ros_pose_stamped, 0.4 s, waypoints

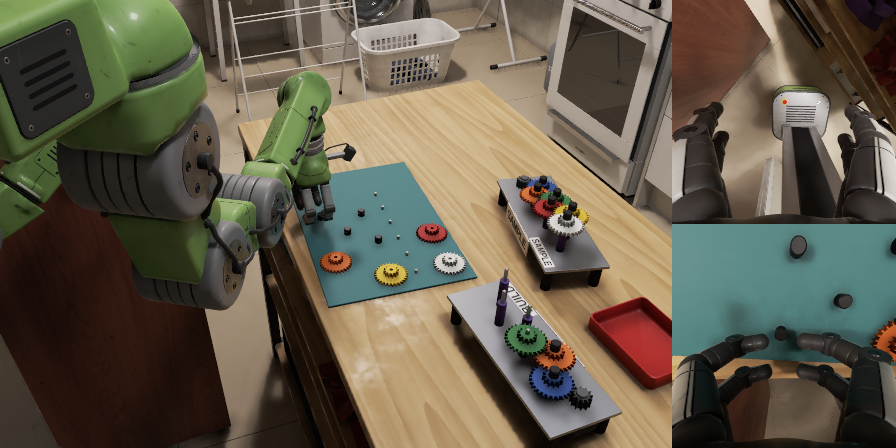R 582 -80 24, 0 0 -100, -71 -70 0, 26, tips 18 -22 130, 18 21 130, -18 20 130, -18 -21 130. L 363 139 106, 0 0 -100, 0 -100 0, 126, tips 18 74 147, 18 -74 147, -18 -74 147, -18 74 147. Base. Camera -285 -589 762, 70 37 -61, 44 -90 -4
right_pose: {position: {x: 0.5820, y: -0.0798, z: 0.0240}, orientation: {x: -0.923, y: 0.386, z: -0.001, w: 0.001}}
right_gripper: {position: 0.0261}
right_thumb: {thumb_x: 0.0184, thumb_y: -0.0215, thumb_z: 0.1304}
right_index: {index_x: 0.0184, index_y: 0.0206, index_z: 0.1304}
right_middle: {middle_x: -0.0184, middle_y: 0.0204, middle_z: 0.1303}
right_ring: {ring_x: -0.0184, ring_y: -0.0209, ring_z: 0.1304}
left_pose: {position: {x: 0.3630, y: 0.1391, z: 0.1056}, orientation: {x: 1.000, y: 0.000, z: -0.001, w: 0.000}}
left_gripper: {position: 0.1261}
left_thumb: {thumb_x: 0.0184, thumb_y: 0.0740, thumb_z: 0.1466}
left_index: {index_x: 0.0184, index_y: -0.0741, index_z: 0.1465}
left_middle: {middle_x: -0.0184, middle_y: -0.0741, middle_z: 0.1465}
left_ring: {ring_x: -0.0184, ring_y: 0.0741, ring_z: 0.1465}
base: {forward: 0.0000, left: 0.0000, turn_left: 0.000}

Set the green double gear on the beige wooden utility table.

right_pose: {position: {x: 0.5214, y: -0.2068, z: 0.0799}, orientation: {x: -0.854, y: 0.521, z: 0.000, w: -0.002}}
right_gripper: {position: 0.0288}
right_thumb: {thumb_x: 0.0184, thumb_y: -0.0231, thumb_z: 0.1305}
right_index: {index_x: 0.0184, index_y: 0.0231, index_z: 0.1305}
right_middle: {middle_x: -0.0184, middle_y: 0.0231, middle_z: 0.1304}
right_ring: {ring_x: -0.0184, ring_y: -0.0230, ring_z: 0.1304}
left_pose: {position: {x: 0.3625, y: 0.1388, z: 0.1058}, orientation: {x: 1.000, y: 0.000, z: 0.000, w: 0.000}}
